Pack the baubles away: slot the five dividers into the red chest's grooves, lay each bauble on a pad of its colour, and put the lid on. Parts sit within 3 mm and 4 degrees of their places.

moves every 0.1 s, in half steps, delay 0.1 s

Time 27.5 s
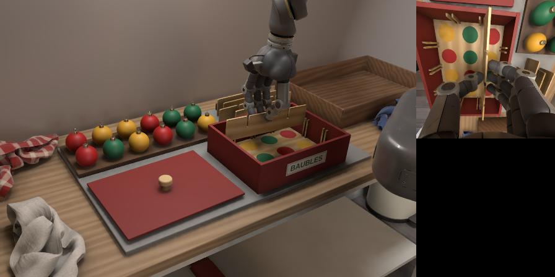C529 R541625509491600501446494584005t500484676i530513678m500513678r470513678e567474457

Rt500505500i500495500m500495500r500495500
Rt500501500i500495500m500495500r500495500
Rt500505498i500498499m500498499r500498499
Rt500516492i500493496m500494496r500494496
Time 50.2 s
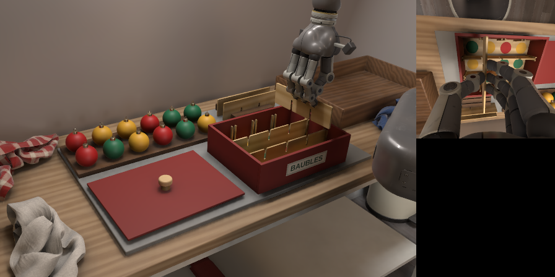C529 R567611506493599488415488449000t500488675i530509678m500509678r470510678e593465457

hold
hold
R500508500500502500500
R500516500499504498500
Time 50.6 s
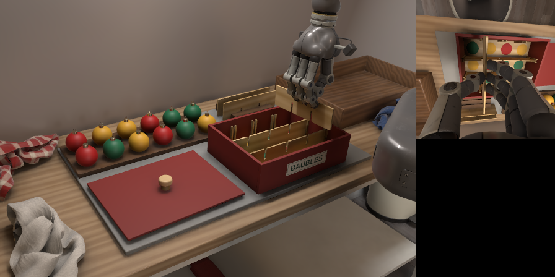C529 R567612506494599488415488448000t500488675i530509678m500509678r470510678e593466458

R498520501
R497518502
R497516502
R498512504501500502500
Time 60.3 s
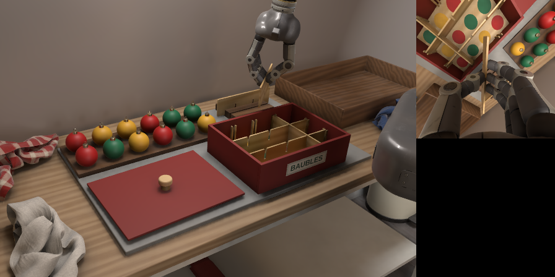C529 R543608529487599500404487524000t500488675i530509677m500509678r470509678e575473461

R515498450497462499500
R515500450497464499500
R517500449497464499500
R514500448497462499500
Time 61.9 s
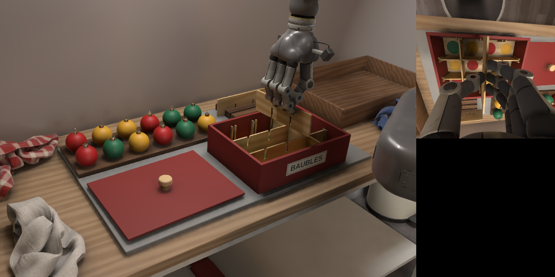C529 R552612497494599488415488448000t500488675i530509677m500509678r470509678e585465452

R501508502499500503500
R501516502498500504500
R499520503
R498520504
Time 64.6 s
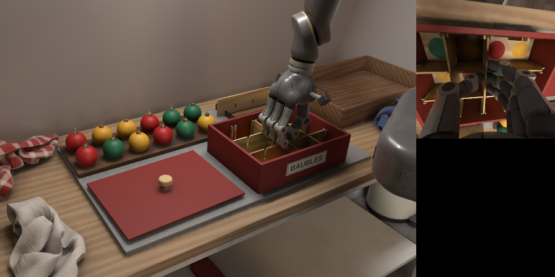C529 R553637497488599492416486447005t500484675i530513677m500513677r470513677e582477470

R500498500t500499501i500502501m500502501r500502501
R500488500e494490487
R500472500t500499501
R498450504502502499500
R498434511500508500500
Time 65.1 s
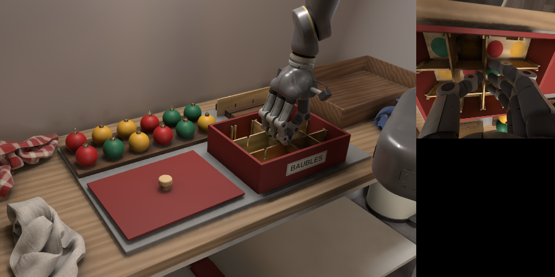C529 R552632497488599492416486448008t500483676i530515678m500515678r470515678e581475468

R491446530500520500500
R484470549500532500500
R479488559499536498500
R480494561499538498500
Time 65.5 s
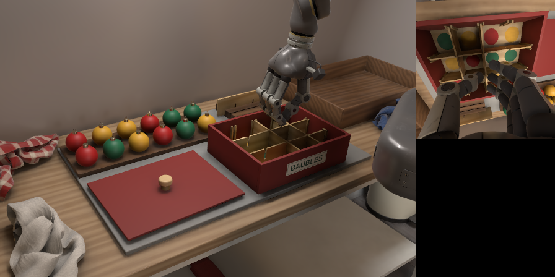C529 R550622505487599495408486464008t500483676i530515678m500515678r470515678e582470460

R480496558500538500500
R480498558500538500500
R480500558502538499500
R480500558502538499500
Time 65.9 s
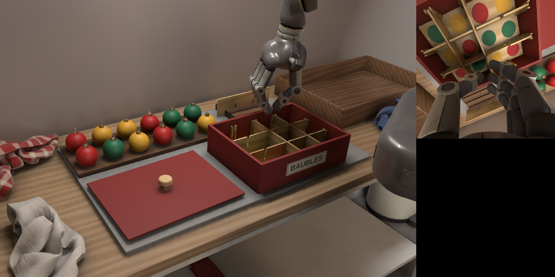C529 R545622518487599498401487492008t500483676i530515678m500515678r470515678e577474463

R480500558500538500500
R482500560500538500500
R480500558503536501500
R479500556503536501500
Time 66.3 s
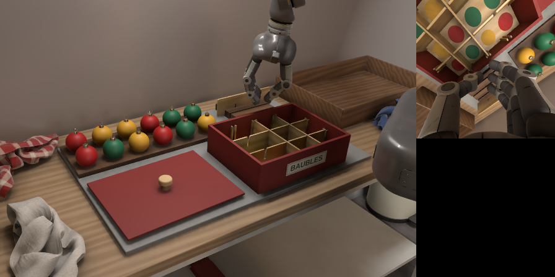C529 R541622532487599502403487521008t500483676i530515678m500515678r470515678e570479467

R481500555500538500500
R482500560500538500500
R482500560502538499500
R480500558502538499500
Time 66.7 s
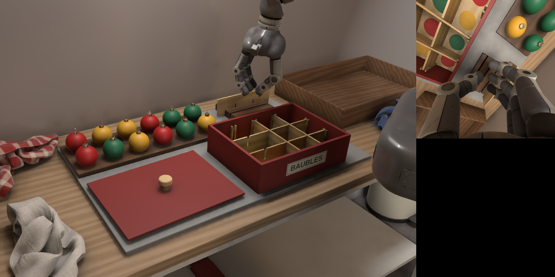C529 R537622545489599505414488549008t500483676i530515678m500515678r470515678e564485470

R479500556500536500500e462540511
R480502558500536500500e464544511
R479506556503536501500
R482512552503534501500
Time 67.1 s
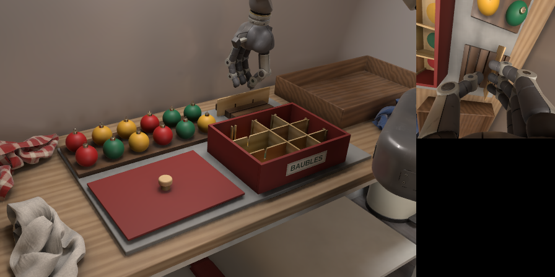C529 R533622558492599508431488571008t500483676i530515678m500515678r470515678e555494473

R485520543500528500500
R490526533500520500500
R495524518501512502500
R499518506
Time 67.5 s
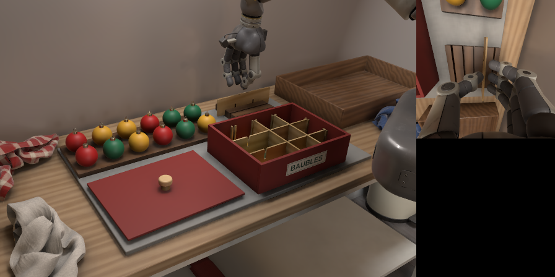C529 R530627566494599509446489583008t500483676i530515678m500515678r470515678e551505477

R502510499
hold
R500500500
hold
R499502498
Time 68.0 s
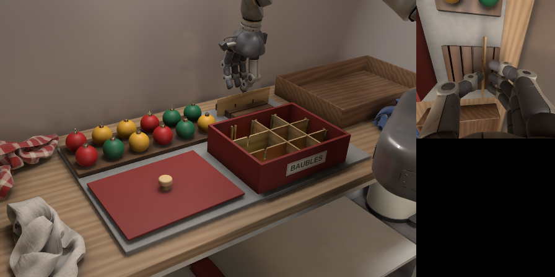C529 R530629566493599510447488584008t500483676i530515678m500515678r470515678e551506478

R499510498
R500520500
R498528501502498499500
R498530501
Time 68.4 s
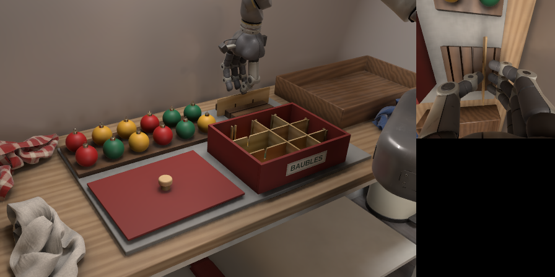C529 R530631566493599510447488584008t500483676i530515678m500515678r470515678e550508479

R499524498500500500500
R502516499
R503508501
hold
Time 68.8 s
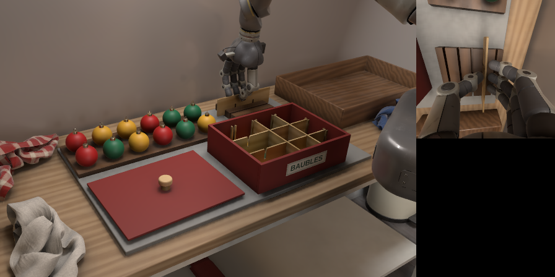C529 R529636566493599510446488583008t500483676i530515678m500515678r470515678e550511480

R500500500
hold
Rt500504500i500496500m500496500r500496500
Rt500505500i500495500m500495500r500495500
Rt500505500i500495500m500495500r500495500
Rt500505500i500495500m500495500r500495500
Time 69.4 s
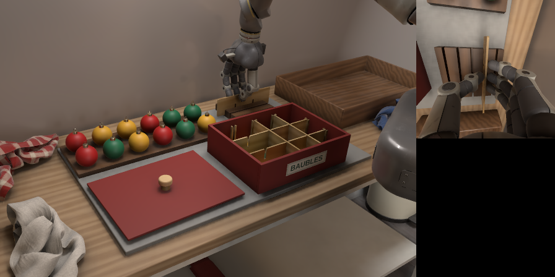C529 R530637567493599510446488583003t500486676i530512678m500512678r470512678e550511480

Rt500505498i500498499m500498499r500498499
Rt500515493i500493497m500493497r500493497
Rt500524487i500488494m500488494r500488494
Rt500526485i500486493m500486493r500486493
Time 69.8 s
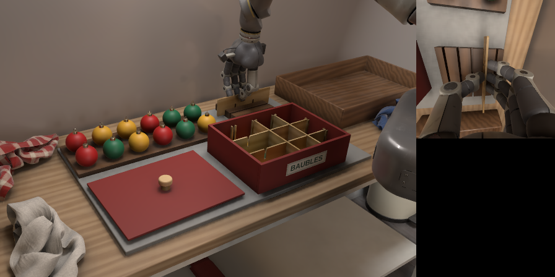C529 R530637566493599510446488583000t500487676i530510678m500510678r470510678e550511480

Rt500526486i500486494m500485494r500485494
hold
R500498500m500486494r500486494
R500486500
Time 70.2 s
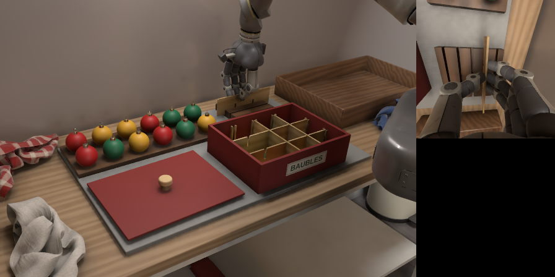C529 R530637567493599510446488583000t500489675i530510678m500510678r470510678e550511480

R500470500
R500442500
R499418498
R500402493500496500500
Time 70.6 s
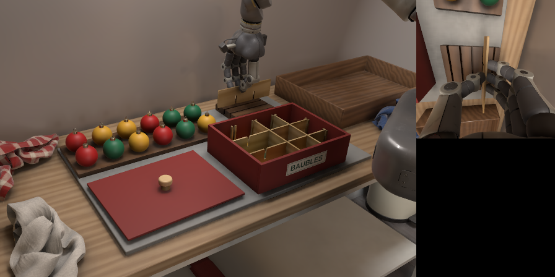C529 R530628567493599511446487583000t500489675i530510678m500510678r470510678e551507478

R502402484499492498500
R505428463497480499500
R506460443498468501500
R508482435498462501500e520450468
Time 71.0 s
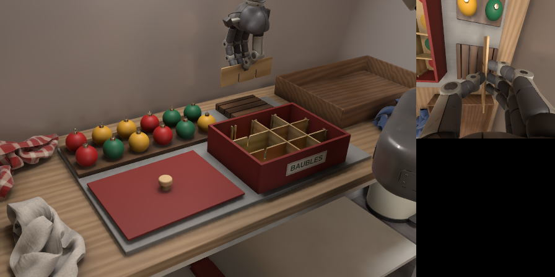C529 R530610561492599510437487577000t500489675i530510678m500510678r470510678e555494471

R507492434497462499500e519458471
R507498434497464499500e525464476
R509500437497464499500e526466478
R509498437498462501500e525468479
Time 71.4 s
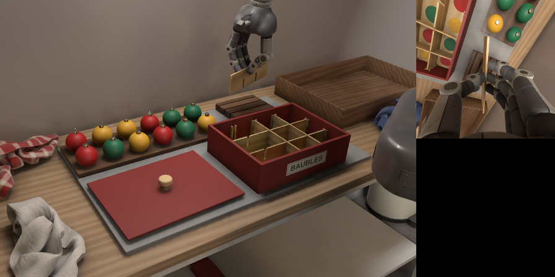C529 R532608546489599506418488556000t500489675i530510678m500510678r470510678e560483464

R505500435497462502500
R505500435496464501500
R508500435497464499500
R508500435497464499500
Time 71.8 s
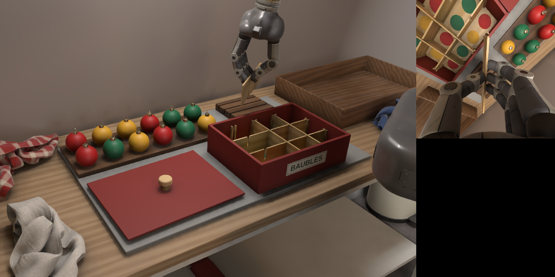C529 R533608531487599501405487530000t500489675i530510678m500510678r470510678e566476460

R506500436497464499500
R506500436497462499500
R506500436497462499500
R506498436497464499500
